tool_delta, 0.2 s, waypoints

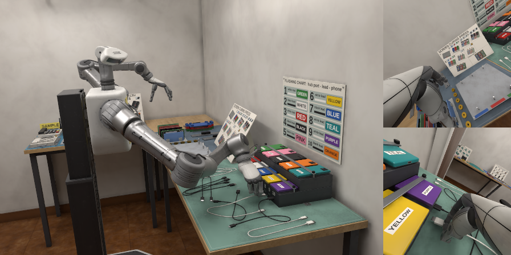R 244 610 1218, 14 99 3, 17 1 -98, 0, tips 18 43 122, 19 59 124, 7 49 68, -11 46 60. L -211 301 1991, 0 100 0, -97 0 -24, 104, tips 9 10 133, 25 -112 135, 6 -113 135, -11 -113 131. Base. Camera 633, -1 24 97, 100 5 0

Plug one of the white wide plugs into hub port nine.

R502500502502506500500t501508496i501492496m500499501r500499500 L500500500500500500500 B500500500
